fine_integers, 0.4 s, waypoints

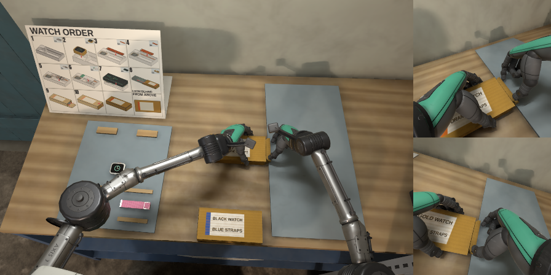R 621 -325 34, -12 35 -93, 96 -19 -19, 35, tips 16 12 124, 15 81 125, 6 43 75, -10 40 66, -21 39 60. L 623 -246 29, -5 -47 -88, -100 10 0, 85, tips 15 9 123, 21 -92 126, 4 -91 126, -13 -90 122, -28 -95 107. Base. Camera 186 -154 907, 47 4 -88, 6 -100 -2
62064,-32473,3400,-21750,-17344,-1821,3485,1588,1209,12409,1540,8051,12480,623,4338,7476,-1011,4011,6627,-2111,3904,5978,62293,-24570,2913,18356,-20265,4618,8550,1467,880,12347,2078,-9211,12615,369,-9129,12570,-1251,-8996,12218,-2807,-9491,10710,0,0,0

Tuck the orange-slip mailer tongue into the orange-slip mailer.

62263,-32462,2800,-21669,-17789,-2149,2028,1907,1821,12426,1574,8028,12464,631,4363,7428,-1021,4020,6548,-2130,3886,6014,62279,-24888,2706,18294,-20178,4638,7015,1104,-3237,12454,2082,-7472,12650,469,-8115,12510,-1127,-8513,12237,-2861,-9187,10809,6,21,-10
